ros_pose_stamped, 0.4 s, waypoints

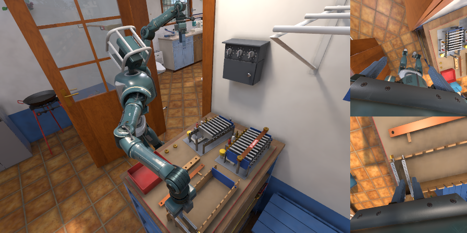R 208 -773 1018, 2 1 -100, 82 57 2, 19. L 396 131 1448, 0 0 -100, 0 -100 0, 110. Base. Camera 193 -1086 1683, 7 82 -57, 99 -14 -9
right_pose: {position: {x: 0.2081, y: -0.7734, z: 1.0184}, orientation: {x: 0.464, y: 0.886, z: 0.009, w: 0.005}}
right_gripper: {position: 0.0190}
left_pose: {position: {x: 0.3955, y: 0.1308, z: 1.4480}, orientation: {x: 1.000, y: 0.001, z: 0.001, w: 0.001}}
left_gripper: {position: 0.1100}
base: {forward: 0.0000, left: 0.0000, turn_left: 0.000}

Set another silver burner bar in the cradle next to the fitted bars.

right_pose: {position: {x: 0.2070, y: -0.7768, z: 1.0184}, orientation: {x: 0.464, y: 0.886, z: 0.009, w: 0.005}}
left_pose: {position: {x: 0.3956, y: 0.1310, z: 1.4479}, orientation: {x: 1.000, y: 0.001, z: 0.000, w: 0.001}}
base: {forward: -0.0002, left: 0.0000, turn_left: 0.000}
